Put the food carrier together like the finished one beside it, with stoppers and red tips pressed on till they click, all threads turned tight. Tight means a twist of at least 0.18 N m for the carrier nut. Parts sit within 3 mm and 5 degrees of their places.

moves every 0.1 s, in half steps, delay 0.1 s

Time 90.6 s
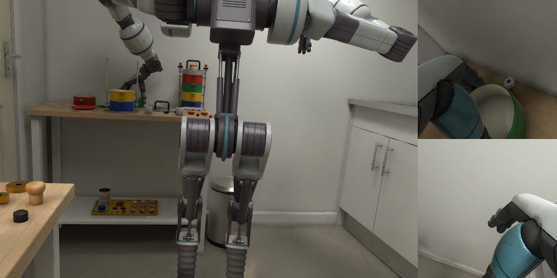C512 R622467710500600501500499600119t521486652i530630654m506630655e682464599 L394551740496600500594504465115t521510653i530376654m506376654e383423652

L500426482500516500500
L499416467500528498500
L496420452498534498500
L495422450498536498500
L496424452500538500500
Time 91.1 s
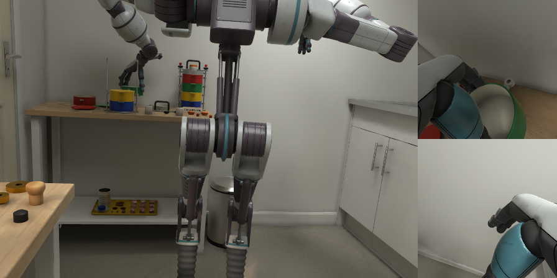C512 R622467709500600501500499600119t521486652i530630654m506630655e682464599 L394530731497600501583503444115t521510653i530376654m506376654e369413632

L498426452500538500500
L498426452498538500500
L497426450498538498500
L496424452498538498500
L495426452498538500500
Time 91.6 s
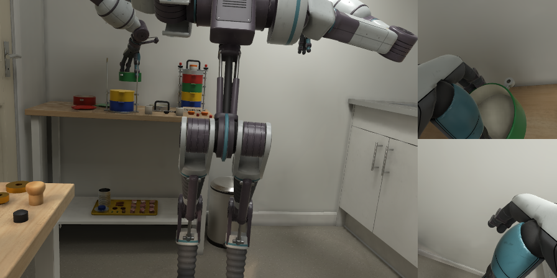C512 R622467710500600501500499600119t521486652i530630654m506630655e682464599 L394513720497600502562503421115t521510653i530376654m506376654e357412610

L496426452500538500500
L498426452500536498500
L496430452498536498500
L496434452498538500500
L496444452498538500500
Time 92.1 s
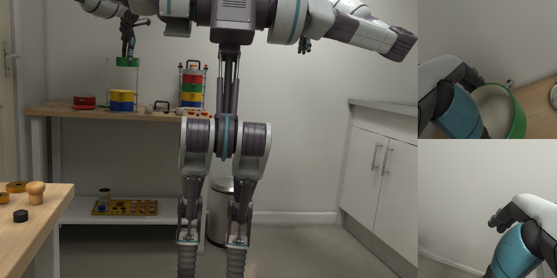C512 R622467710500600501500499600119t521486652i530630654m506630655e682464599 L393492706498600503528503404115t521510653i530376654m506376654e344434578

L496452452500538500500
L496466452500538500500
L496476452498538500500
L495486452498538500500
L495494452498536500500
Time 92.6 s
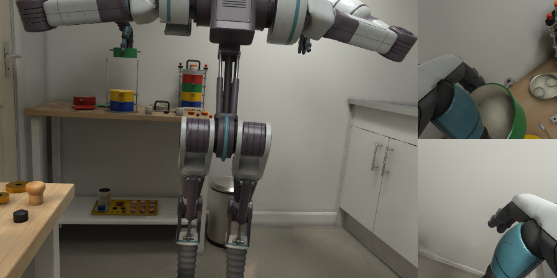C512 R622467710500600501500499600119t521486652i530630654m506630655e682464599 L393484694500600504494504400115t521510653i530376654m506376654e345469568

L496502452498536500500
L496506454498534502500t501475505m500509501
L497522469498524502500
L498534483498512500500e508526481
L499528494
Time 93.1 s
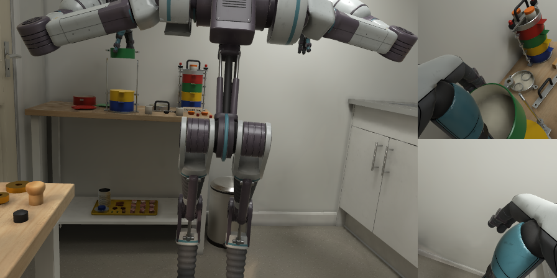C512 R622467710500600501500499600119t521486652i530630654m506630655e682464599 L392486685500600505470504405117t521513652i530376654m506376655e349483564

L498512498
L498500500498500500500
hold
Lt501474505i499517503
L500500500
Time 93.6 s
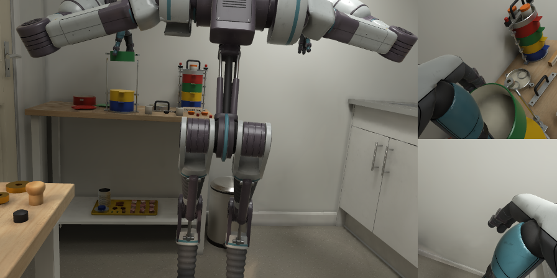C512 R622467710500600501500499600119t521486652i530630654m506630655e682464599 L392489685501600503469503405117t521512652i530376654m506376655e349484562

L500504500500500502500
L502508498
L502510498497500503500
L502512498
L502510500498502502500
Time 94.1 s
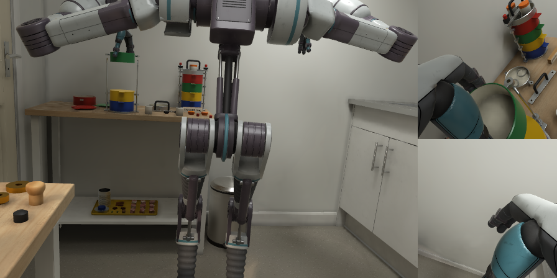C512 R622467710500600501500499600119t521486652i530630654m506630655e682464599 L392491684499600502469502405116t522511653i530375654m506376655e349484562

L502510500
L500506500
L500504498
L500502500t499475505m501509501
L500506500
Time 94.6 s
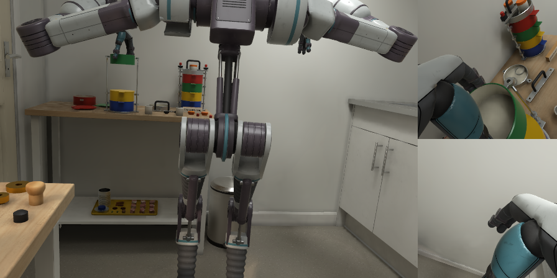C512 R622467710500600501500499600119t521486652i530630654m506630655e682464599 L392493684499600501468501405116t522512653i530376654m506376655e349484561

L500510500
L500510500
L500510500
hold
hold
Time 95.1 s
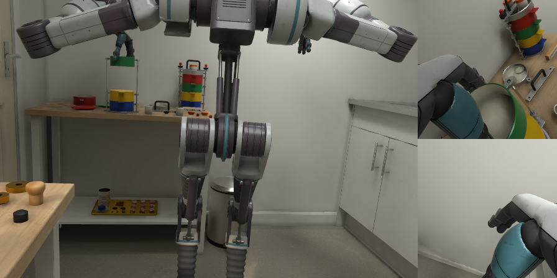C512 R622467710500600501500499600119t521486652i530630654m506630655e682464599 L392496684499600501468501405117t521512652i530375654m506376655e350485561

hold
hold
L500522500500500502500
L500548500
L500566500
L500570500
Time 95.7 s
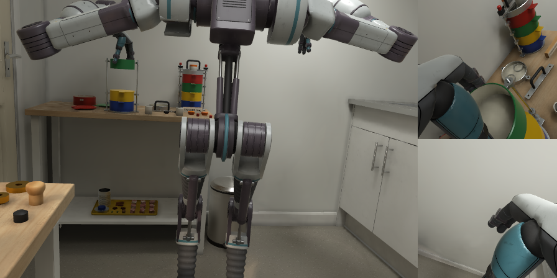C512 R622467710500600501500499600119t521486652i530630654m506630655e682464599 L392500684498600501468501405117t521512652i530375654m506376655e351488560

L500572500
L500572500502500502500
L500566500
L502560500
L502542500
